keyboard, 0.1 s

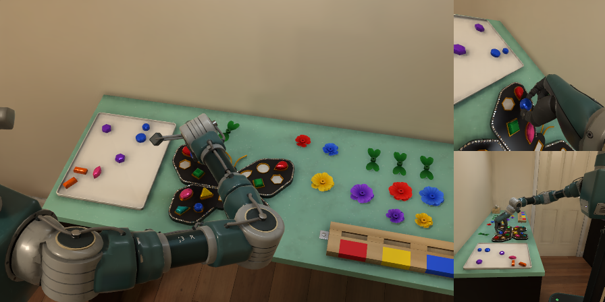R -129 1135 975, 0 100 4, -13 -4 99, 15, tips 15 25 124, 15 65 125, 6 45 63, -10 43 56, -22 42 51. Base. Camera 1967, -3 76 65, 100 4 0

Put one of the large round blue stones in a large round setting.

> d4 f4 w1 x15
